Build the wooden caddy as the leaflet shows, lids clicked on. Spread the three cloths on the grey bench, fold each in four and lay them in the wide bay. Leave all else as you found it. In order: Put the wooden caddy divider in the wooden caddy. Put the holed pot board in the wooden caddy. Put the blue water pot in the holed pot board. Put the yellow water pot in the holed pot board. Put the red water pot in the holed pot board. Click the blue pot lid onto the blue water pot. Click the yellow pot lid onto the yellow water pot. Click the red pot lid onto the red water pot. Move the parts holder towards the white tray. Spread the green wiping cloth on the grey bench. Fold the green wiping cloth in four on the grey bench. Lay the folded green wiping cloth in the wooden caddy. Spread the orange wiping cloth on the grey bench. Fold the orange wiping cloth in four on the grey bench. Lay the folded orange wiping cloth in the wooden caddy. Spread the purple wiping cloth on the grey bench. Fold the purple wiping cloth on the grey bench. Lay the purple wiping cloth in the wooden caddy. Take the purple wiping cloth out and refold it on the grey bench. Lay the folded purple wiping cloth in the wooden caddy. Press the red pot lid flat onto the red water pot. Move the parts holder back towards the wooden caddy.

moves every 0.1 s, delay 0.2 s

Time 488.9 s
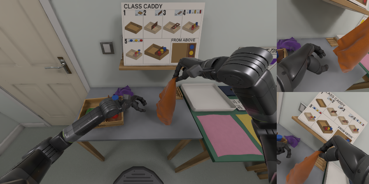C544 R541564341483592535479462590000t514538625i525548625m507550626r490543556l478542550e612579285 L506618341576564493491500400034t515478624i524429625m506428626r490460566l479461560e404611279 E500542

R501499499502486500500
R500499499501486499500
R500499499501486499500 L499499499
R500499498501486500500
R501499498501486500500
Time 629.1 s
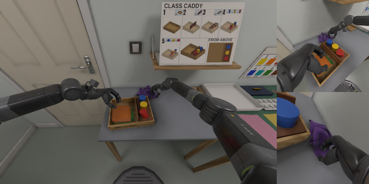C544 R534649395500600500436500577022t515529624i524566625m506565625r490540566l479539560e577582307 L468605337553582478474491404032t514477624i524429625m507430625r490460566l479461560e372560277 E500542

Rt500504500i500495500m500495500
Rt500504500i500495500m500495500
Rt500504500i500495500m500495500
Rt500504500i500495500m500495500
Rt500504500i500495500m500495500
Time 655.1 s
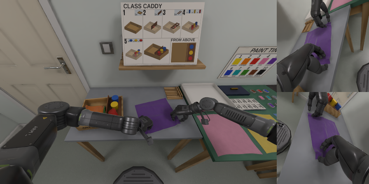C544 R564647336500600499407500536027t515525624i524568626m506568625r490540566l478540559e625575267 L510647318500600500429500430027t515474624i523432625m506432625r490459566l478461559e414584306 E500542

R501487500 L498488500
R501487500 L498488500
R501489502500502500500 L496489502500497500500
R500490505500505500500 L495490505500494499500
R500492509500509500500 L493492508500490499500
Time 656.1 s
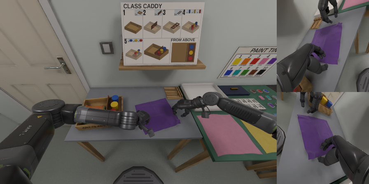C544 R566638341499600499412500547027t515525624i524568626m506568625r490540566l478540559e625572267 L506638322501600500441500419027t515474624i523432625m506432625r490459566l478461559e412581306 E500542

R500494514500513500500 L490495511500484500500
R499494514500514501500 L490495511500484500500
R500494514500513501500 L490494512500485499500
R500494514500513500500e498496507 L490495512500485499500e503499502
R500494513500513500500 L490495511500485499500
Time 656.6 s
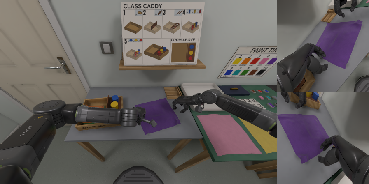C544 R566636349498600499427499569027t515525624i524568626m506568625r490540566l478540559e624572269 L501636329503600500468501405027t515474624i523432625m506432625r490459566l478461559e412583306 E500542

R500494512500513500500 L491495510500485499500
R500495512500512501500 L492495510500486500500
R500495512500511501500 L492495510500487500500
R500495511500510500500 L492495509500487499500
R500495510500510500500 L492496508500488499500
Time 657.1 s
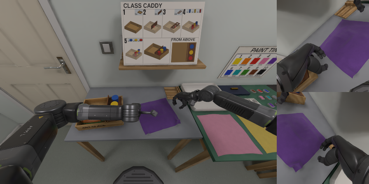C544 R567633356496600499445499583027t515525624i524568626m506568625r490540566l478540559e623571272 L497633336504600500495500400027t515474624i523432625m506432625r490459566l478461559e414583306 E500542

R499495509500509500500 L493496508501489500500
R500495509500509500500 L493496507501490500500
R500495508500508500500 L494496506500491499500
R500496506500506500500 L495497505500492499500
R499497503500504500500 L497498503500495500500
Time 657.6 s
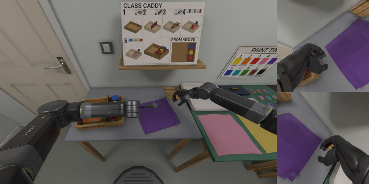C544 R567631362495600499460499592027t515525624i524568626m506568625r490540566l478540559e621571275 L494632340505600502516501401027t515474624i523432625m506432625r490459566l478461559e416584306 E500542

hold
R499499499
hold
hold
hold
hold
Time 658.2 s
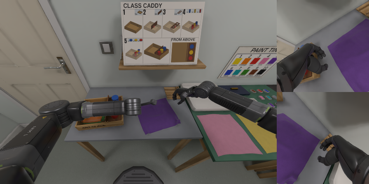C544 R567631364495600499466499594027t515525624i524568626m506568625r490540566l478540559e621571276 L492631342505600502523500403027t515474624i523432625m506432625r490459566l478461559e417584307 E500542

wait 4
R497502497 L503501499e504498502
R494505495 L507504499
R491509493501501499500 L511508500500499501500
R490511493501502499500 L512511500
R490513493501502499500 L512513500499499502500
R491514494500502499500 L510514499499499501500
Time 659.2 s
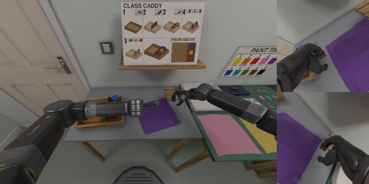C544 R565634362496600500467499594027t515525624i524568626m506568625r490540566l478540559e620572276 L496634342504600502524500403027t515474624i523432625m506432625r490459566l478461559e420584307 E500542

R492514495500501498500 L509514499500498501500
R492515496500501498500 L507514500500498501500
R493515497501501499500 L505515500
R495515498 L504516500
R497512498 L502513499e505503499
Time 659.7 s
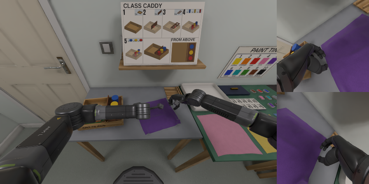C544 R561642360498600500470499595027t515526624i524568626m506568625r490540566l478540559e618576277 L501642342502600500526500404027t515474624i523432625m506432625r490459566l478461559e427588307 E500542

R498508499 L501509499
R499504499
L499501499
hold
R499498500
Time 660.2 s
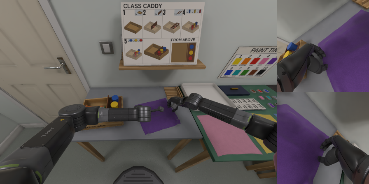C544 R560647359498600501470499595027t515526624i524568626m506568625r490540566l478540559e617580277 L502647343502600500526500403027t515474624i523432625m506432625r490459566l478461559e429591307 E500542

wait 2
R499499499
R499501499 L499501499
R499503499 L499503499
R499504499 L500504499
R499504499 L500504500
R499505499 L500504500
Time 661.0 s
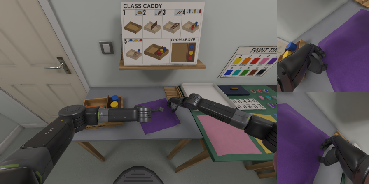C544 R560648360498600501470499595027t515526624i524568626m506568625r490540566l478540559e617580277 L502648343502600500526500404027t515474624i523432625m506432625r490459566l478461559e429591307 E500542

R499505499 L499504499
hold
R500504499
hold
R500503499t501501500 L499502499t500496500i500502500m500502500r500500499l501500499
Lt501492499i500504499m500504499r500500497l501500497
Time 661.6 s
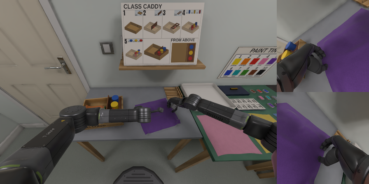C544 R560649360498600501470498595028t515525624i524568626m506568625r490540566l478540559e617581278 L502649343502600501526500404026t515474624i523432625m506433625r490459566l478461559e430592307 E500542

Ri500500499 Li500505499
Lt500496499r500500497l500500497
R499502499t501501501 Lt500500501i500501500r500500497
Lt500502501m500500501r500500497l500499498
Rt501503500m500499500 Lt500503501r500499498
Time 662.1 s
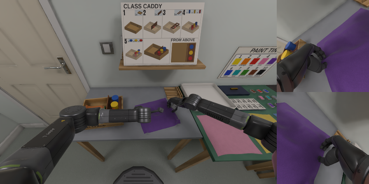C544 R560649360498600501470499595027t515525624i524568625m506568625r490540566l478540559e617581278 L502649343502600501526500403015t516467623i523437624m506437624r490459563l479461556e430592307 E500542

Rt501508498i500497500m500496499r500500498l501500498 Li500500501r500499500l500500501
Rt501507498r500500497 Lr500500501
Rt500503499i500499500m500498500r500500497l501500497 Lr500500502l500501502
Rt500499500r500500497 Lr500501502
Rt500499500l500500499 Lt499500500i500501500m500501500r500500502l500500502
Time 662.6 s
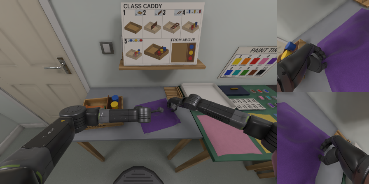C544 R560649360498600501470499595018t516532623i524565625m506564624r490540563l479540557e617581278 L502649343502600501526500404016t515468624i523437625m506437624r490459562l478460556e430592306 E500542

R500502498t500504500i500498500m500498500r500501499l500501499 Lt500496499i500502499m500503499r500500501l501500501
Rt500508498i499495499m500496499r500501498l500501498 Lt501491498i500504499m500505499r499499498l501499498
Rt500509498m500496499r500500497 Lt501490498i500505499
R499502499t500507498i500496499m500496499r500500497l500500498 Lm500503499r500500497
R499502499r500501497l500501498 Lt500496499i500503500m500503500r500499497l500500498
Ri500498500l500501498 L499501499t500497499i499503500m500503500l500500498
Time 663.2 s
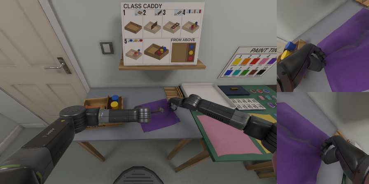C544 R560650360498600501470498595006t516539621i523561624m506560623r490541559l479541554e617581277 L502650343502600501526500404002t516459622i523442624m506442623r490459561l479460555e430592306 E500542

R499502498t500502500i500498500m500498500 Lt500496499r500499497l500499498
R499503498r499501499l500500499 L499502498i500503499m500503499l500499498
Rt500502500 Lt500495498i500503499r500499498l500499498
Ri500498500m500498500 Lm500503499
Rt500503499r500501499
Lr500500499
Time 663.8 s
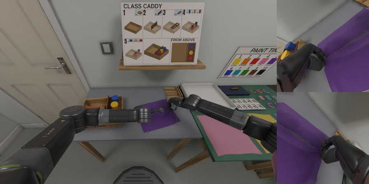C544 R560650360498600502470498595000t516542621i523558623m506557623r490542556l478541551e616581278 L502650343502600501526500404000t516459622i523444624m506445623r490457557l478459551e430592306 E500542

Ri500498500m499498500
hold
Rt501504499
Rm500498499
hold
Ri499498500
hold
Rt500505499
Rm500497500 L499501499
R500501498i500498499 L499499499
R500499498t501506498i500497499m500496499 L499496499
R500495498 L499493499
R500491498 L499489499
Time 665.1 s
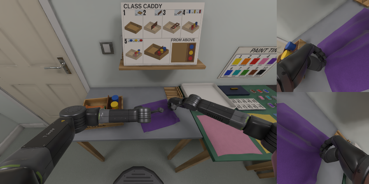C544 R560649360498600501470498595000t516542622i523557624m506556624r490543556l478541551e617581278 L502649343502600501526500404000t516459622i523444624m506445623r490457556l478458551e430592306 E500542

R499487499 L499488499
R499486499 L499487499
R499487500 L499488499
R500488500 L499489499
R499490499 L499491500
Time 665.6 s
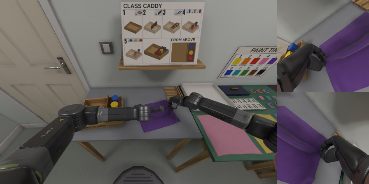C544 R560646360498600501470499595000t516542622i523556624m506555624r490543556l478541551e617579277 L502646343502600500526500404000t516459622i523444624m506445624r490457556l478458551e429590307 E500542

R499492499 L499493500
hold
L499498499
hold
hold
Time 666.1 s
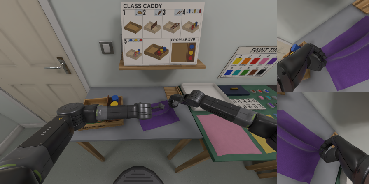C544 R560642360498600501470499595000t516542622i523556624m506555624r490543556l478541551e618578277 L502641343502600500526500404000t516459622i523444624m506445624r490457556l478458551e429589308 E500542

hold
R499495499 L499496499
R499492499 L499492499501500500500
R500489500501500500500 L499489499502500501500
R500488499 L499488499
R500486499501501501500 L499487499502500500500e500492504
R500485499502501501500 L498486499502500500500
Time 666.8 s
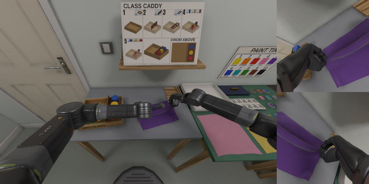C544 R560639360498600501470498595000t516542622i523556624m506555624r490543556l478541551e618577277 L502638343501600502526502404000t516459622i523444624m506445624r490457556l478458551e429588308 E500542

R500483499 L498484498502500501500
R499482499502500500500 L498484498502501501500
R499482499502501500500 L499483500502501501500
R500483498503501501500 L498483501503501501500
R499482497503502501500 L498483501503502501500
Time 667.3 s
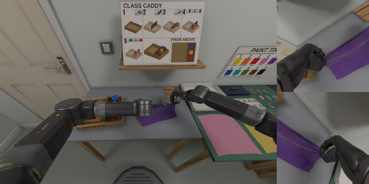C544 R560631360497600504471495596000t516542622i523556624m506555624r490543556l478541551e620574275 L501631343500600506525505403000t516459622i523444624m506445624r490457556l478458551e428584310 E500542

R499482497503502501500 L497483501504502501500
R498482497504502501500 L497482502504502500500
R499483497504502501500 L497483502504503500500
R498484497504504501500 L497484504504504501500e495488503
R498486497503505501500 L496487507504504501500
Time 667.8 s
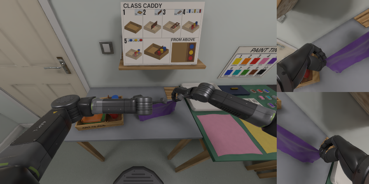C544 R560622359495599511474489596000t516542622i523556624m506555624r490543556l478541551e622572273 L501622344499599512522511403000t516459622i523444624m506445624r490457556l478458551e427580311 E500542

R498490497503505501500 L495489509503505501500
R497492498503505500500e501497500 L495491509503505500500
R497492498503505500500 L495492509503505500500
R497492498503505500500 L496493508503505500500
R497493498502505501500 L496493507502505500500
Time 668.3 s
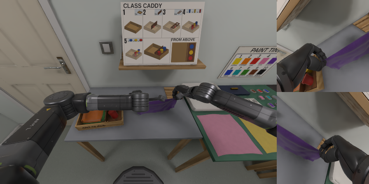C544 R560617358495598517483483597000t516542622i523556624m506555624r490543556l478541551e623571272 L499616349499598518514518403000t516459622i523444624m506445624r490457556l478458551e424575312 E500542

R498495498502504500500 L496495506502504500500
R498496499 L497497503
hold
hold
hold
